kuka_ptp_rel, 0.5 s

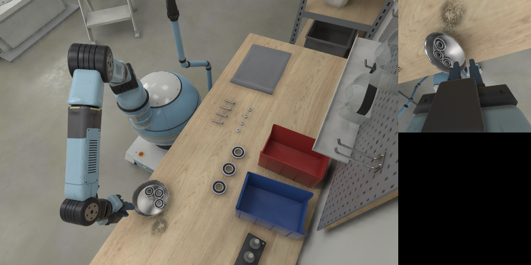R joints -51 36 -22 87 28 76 -52, 670 442 90, -32 11 -94, 89 -30 -34, 24. Camera 683 859 982, -41 -33 -85, -50 86 -10

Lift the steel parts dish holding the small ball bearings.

PTP_REL {A1 -1.06, A2 1.33, A3 0.19, A4 3.21, A5 1.38, A6 -4.20, A7 -1.15}
